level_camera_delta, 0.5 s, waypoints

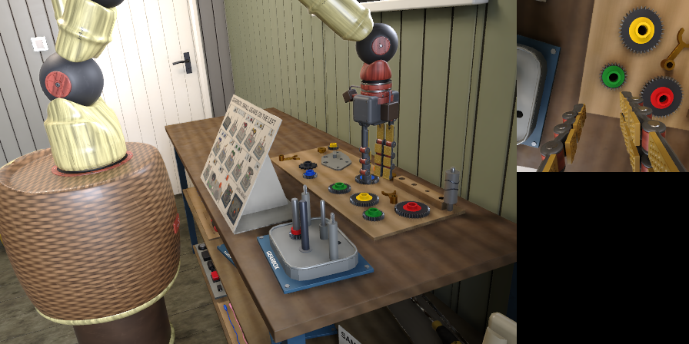R 231 354 854, -1 100 -1, 84 1 54, 40. Base. Camera 494, -4 36 93, 100 10 0

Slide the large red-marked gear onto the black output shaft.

R593544537501501498500 B500500500
